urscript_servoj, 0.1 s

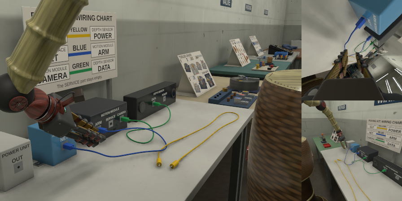R joints -28 51 39 56 -46 75 15, 611 88 108, -4 -81 -59, 69 -45 57, 28. Torso joints 415. Base. Camera 95 666 405, 48 -84 -25, -87 -50 1
servoj([-0.4841, 0.8870, 0.6882, 0.9748, -0.8076, 1.3047, 0.2628])
rq_move(200)
set_torso([0.415])
set_base([0.000, 0.000, 0.0000])

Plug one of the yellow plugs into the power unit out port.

servoj([-0.4146, 0.7693, 0.7098, 1.0969, -0.6998, 1.1703, -0.0136])
